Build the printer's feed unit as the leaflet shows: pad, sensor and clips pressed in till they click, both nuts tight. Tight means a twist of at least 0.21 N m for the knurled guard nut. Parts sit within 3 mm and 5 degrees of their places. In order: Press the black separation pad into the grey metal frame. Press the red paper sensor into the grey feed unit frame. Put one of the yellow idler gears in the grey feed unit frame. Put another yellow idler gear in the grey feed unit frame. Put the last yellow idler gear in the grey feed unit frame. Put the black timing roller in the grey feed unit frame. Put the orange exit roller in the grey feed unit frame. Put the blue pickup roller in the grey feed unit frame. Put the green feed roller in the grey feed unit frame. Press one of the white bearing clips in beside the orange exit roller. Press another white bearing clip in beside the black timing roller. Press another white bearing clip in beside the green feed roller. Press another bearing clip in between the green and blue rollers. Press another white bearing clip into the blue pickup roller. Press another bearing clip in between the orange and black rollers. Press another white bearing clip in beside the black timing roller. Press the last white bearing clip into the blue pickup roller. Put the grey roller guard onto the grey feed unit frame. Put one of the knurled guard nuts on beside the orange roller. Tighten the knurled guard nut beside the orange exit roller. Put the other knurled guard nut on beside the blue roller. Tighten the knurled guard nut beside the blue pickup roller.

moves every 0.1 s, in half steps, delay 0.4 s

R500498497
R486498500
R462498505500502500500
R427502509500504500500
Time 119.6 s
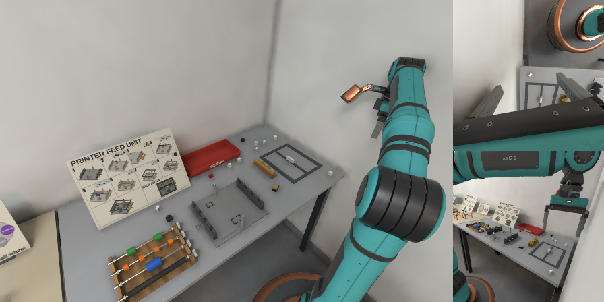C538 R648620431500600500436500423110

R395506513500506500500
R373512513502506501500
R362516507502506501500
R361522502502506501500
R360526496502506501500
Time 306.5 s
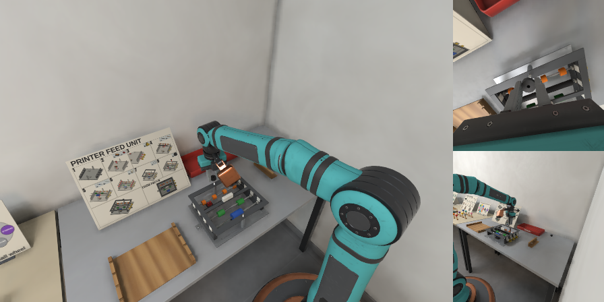C538 R483673419499600499592501540025

R501504498
R501508498
R501510498
R501510498
R501510498
R501508498
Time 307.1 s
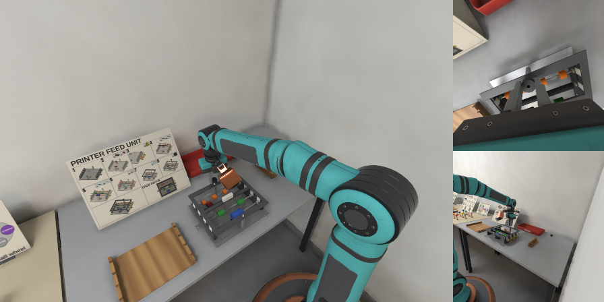C538 R483676419500600500591500540025

R501504498
R501500498
hold
hold
R501500498500546500500
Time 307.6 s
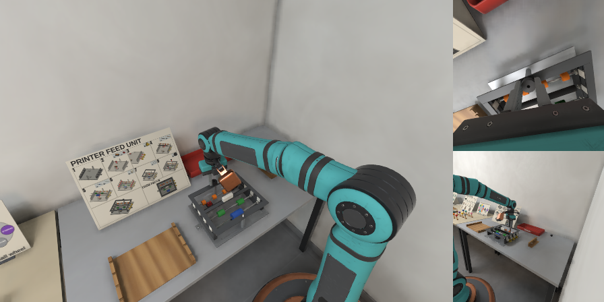C538 R483679419500600500591500540025

R501500498500592500500
R501500498500624500500
R501500498500628500500
R501500498500628500500
R501500498500628500500
R501500498500628500500
R501500498500628500500
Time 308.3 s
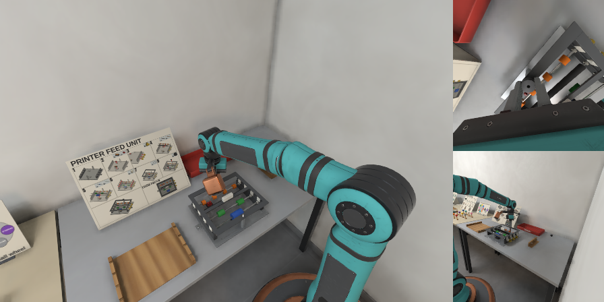C538 R483679419500600500599500484025

R501500498500628500500
R501500498500630500500
R501500498500630500500
R501500498500628500500
R501500498500628500500
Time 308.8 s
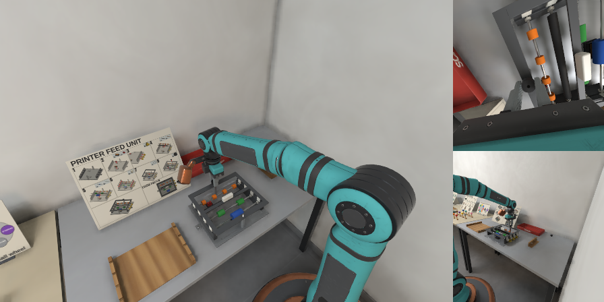C538 R483679419500600500537500407025

R501500498500628500500
R501500498500628500500
R501500498500628500500
R501500498501628498500
R501500498501630498500
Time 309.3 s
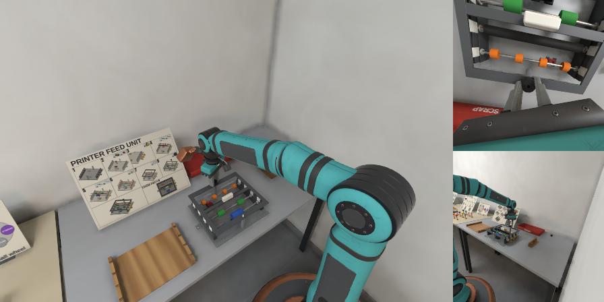C538 R483679419500600500447500415025

R501500498501630498500
R501500498500628500500
R501500498501628498500
R501502498501628498500
R501502498500628500500
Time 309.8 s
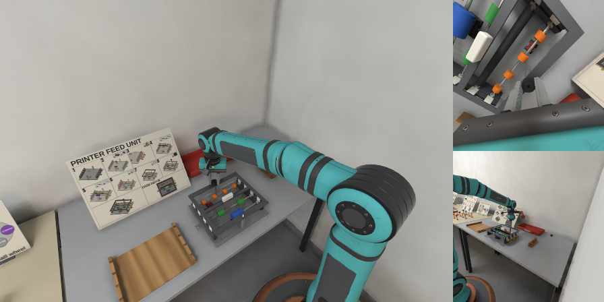C538 R483679419500600500401500513025

R501502498500628500500
R501502498500628500500
R501502498500630500500
R501502498498630499500
R501502498498622499500
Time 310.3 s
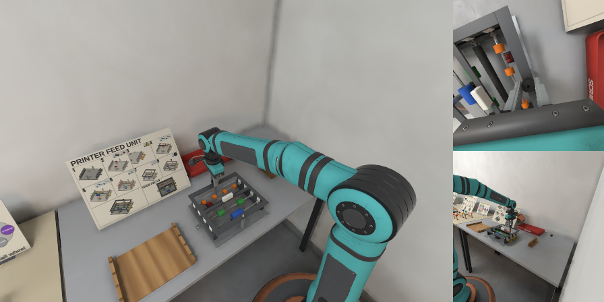C538 R483679419500600500461500592025

R501502498500582500500
R501502498500538500500
hold
hold
hold
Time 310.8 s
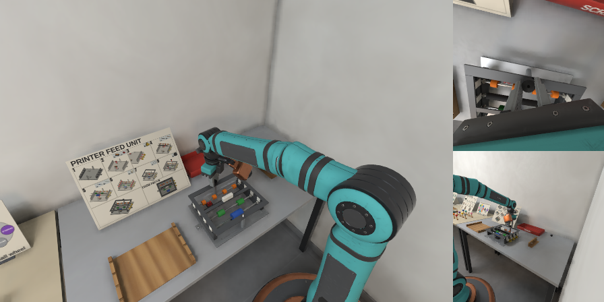C538 R483679419500600500557500582025

R501498498
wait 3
R501500498500454500511
R501500498500408500500
R501500498500378500500
R501498498500374500500
R501498498501372498500
R501498498501372498500
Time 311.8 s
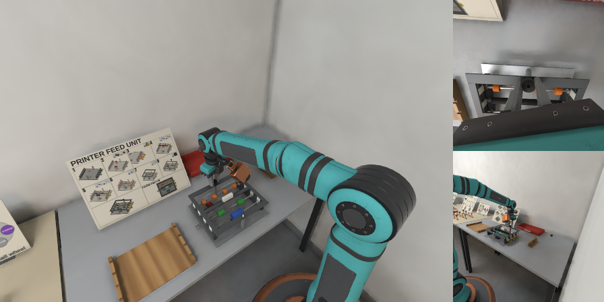C538 R483679419500600500558500582033

R501498498502372501500
R501498498502374501500
R501496498502374501500
R501496498500374500500
R501498498500372500500
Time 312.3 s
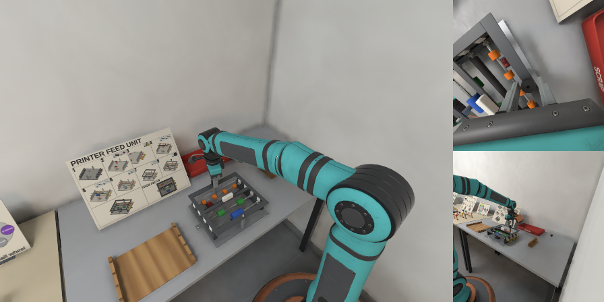C538 R483679419500600500471501596036

R501498498500372500500
R501498498502374501500
R501496498500374503500
R501498498499374502500
R501498498500372500500
